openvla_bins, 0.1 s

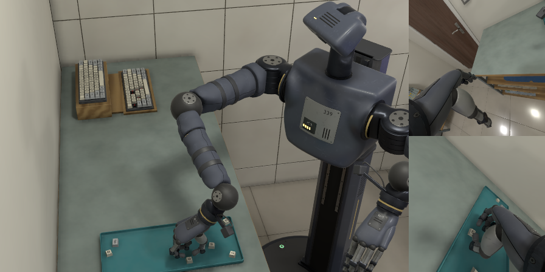R -45 341 1633, -1 80 61, -97 13 -19, 9, tips 18 30 106, 18 64 108, 6 44 74, -10 40 66, -21 39 60. L 374 288 1377, -1 80 61, 68 -44 59, 96, tips 15 12 123, 21 -106 124, 4 -106 125, -13 -107 122, -28 -104 102. Base. Camera 1284, 1 -80 -61

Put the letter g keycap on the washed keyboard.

128 129 129 128 127 127 26 128 128 128 128 128 128 128 128 128 128 128 128 128 128 128 128 128 128 128 128 128 255 128 128 128 128 128 128 128 128 128 128 128 128 128 128 128 128 128 128
